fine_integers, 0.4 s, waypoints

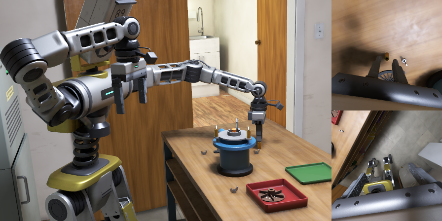R 296 -171 1224, 0 0 -100, 0 -100 0, 110. L 465 541 913, 0 0 -100, 16 -99 0, 30. Base. Camera 910 -1142 1497, -45 86 -25, 89 45 -6
29571,-17079,122383,-31408,5,-4,11000,46525,54082,91262,31286,2536,-10,2957,0,0,0

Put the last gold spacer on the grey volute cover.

29569,-17076,122379,-31410,4,1,11000,46611,53978,88624,31317,2564,41,2957,1,-1,1
